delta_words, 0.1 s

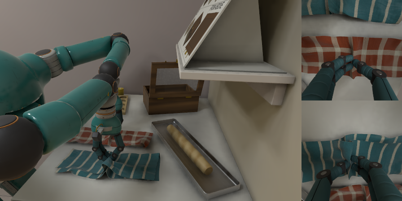R -126 414 551, 1 100 0, -99 1 12, 0, tips 0 -12 146, 12 4 147, -12 4 147. L -147 413 716, -2 100 -2, -99 -2 10, 0, tips 0 9 145, 12 -4 146, -12 -3 147. Base. Camera 1269, 1 37 93, 100 -2 0

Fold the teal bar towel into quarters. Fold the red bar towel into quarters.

R left 3 up 9t500524487i500482491m500481490 L left 2 up 9 away 1t500495499i500502499m500502499 B500500500
